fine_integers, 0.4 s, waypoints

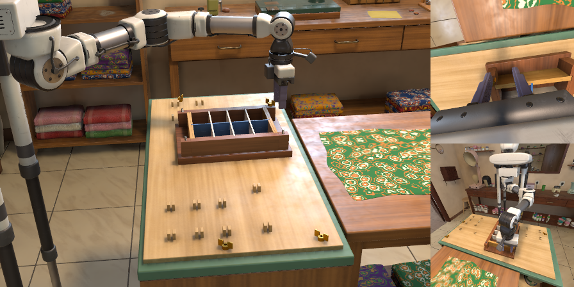R 861 177 104, 0 0 -100, 10 -99 0, 40. Base. Camera 571 -1279 743, 6 88 -46, 100 -8 -2
86069,17653,10358,-31352,-1575,34,3974,0,0,0

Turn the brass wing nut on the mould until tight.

83806,16309,10354,-30937,-5532,2,3924,-8,0,-5
